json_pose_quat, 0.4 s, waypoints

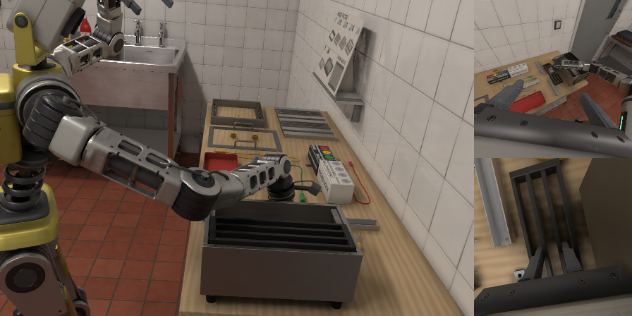R 606 -278 15, 30 -14 -95, -43 -90 0, 35. L 345 132 539, 46 -69 -56, -87 -48 -12, 110. Base. Camera -10 -1084 657, 43 81 -40, 90 -44 8
{"right": {"position": [0.606, -0.278, 0.015], "rotation": [0.036, 0.962, -0.216, 0.161], "gripper": 0.035}, "left": {"position": [0.345, 0.132, 0.539], "rotation": [0.192, 0.744, -0.474, 0.431], "gripper": 0.110}, "base": [0.000, 0.000, 0.000]}

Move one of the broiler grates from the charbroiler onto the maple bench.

{"right": {"position": [0.605, -0.278, 0.012], "rotation": [0.036, 0.962, -0.216, 0.162], "gripper": 0.050}, "left": {"position": [0.344, 0.133, 0.540]}}
